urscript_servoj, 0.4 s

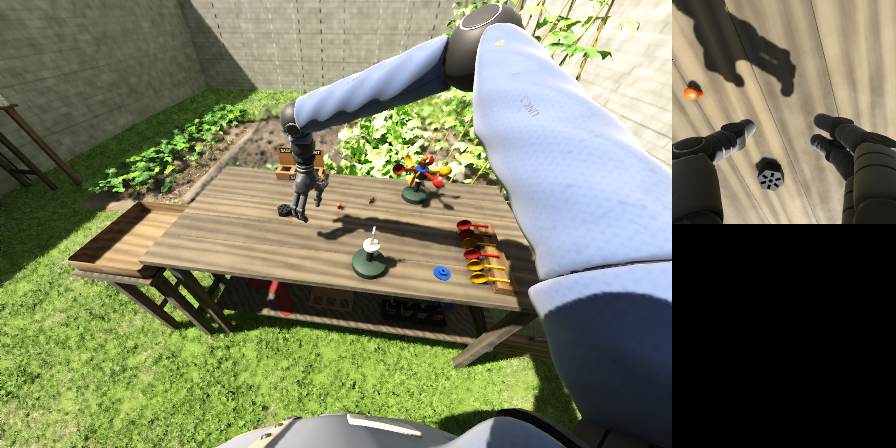R joints 108 8 -120 87 -64 20 23, 817 63 932, -1 0 -100, -82 57 0, 75, tips 0 -50 176, 15 48 178, -15 48 178. Torso joints 690. Base. Camera 140 -7 1509, 71 -3 -70, -5 -100 0
servoj([1.8932, 0.1389, -2.0993, 1.5138, -1.1103, 0.3442, 0.4000])
rq_move(129)
set_thumb([0.000, -0.050, 0.176])
set_index([0.015, 0.048, 0.178])
set_middle([-0.015, 0.048, 0.178])
set_torso([0.690])
set_base([0.000, 0.000, 0.0000])

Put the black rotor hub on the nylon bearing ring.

servoj([1.8456, -0.0671, -2.1814, 1.1800, -1.0666, 0.4737, 0.0998])
rq_move(128)
set_index([0.015, 0.049, 0.178])
set_torso([0.688])
set_base([0.000, 0.000, -0.0001])
